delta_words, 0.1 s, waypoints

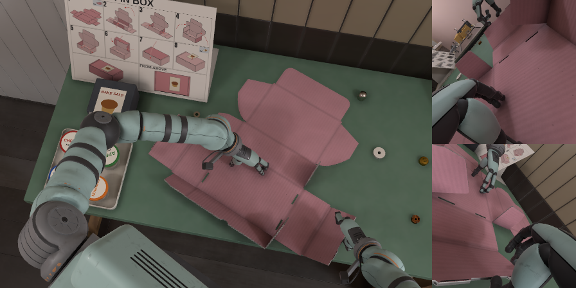R 330 1292 263, -4 98 17, -28 -17 94, 25, tips 12 13 91, 13 64 92, 5 37 63. L 92 1333 453, 2 100 0, -97 2 24, 75, tips 12 5 105, 18 -85 106, 3 -81 105. Base. Camera 1347, 0 93 37, 100 0 0

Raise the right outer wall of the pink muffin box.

R right 19 down 22 near 12 tipaway 1 tipleft 1 close 3t502502500i500499499m500500500 L left 3 down 13 tipaway 0 open 2t501500500i500501500m500495501 B500500499
